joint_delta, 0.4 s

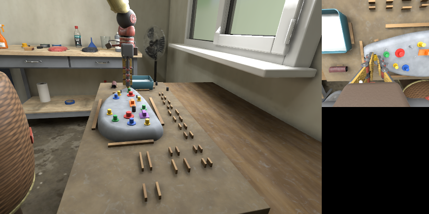R joints -18 26 35 80 1 38 40, 611 186 95, 0 0 -100, -39 -92 0, 10. Torso joints 270. Base. Camera 236 -586 326, 56 73 -39, 81 -59 5

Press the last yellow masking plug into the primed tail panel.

R501503500498500499499490
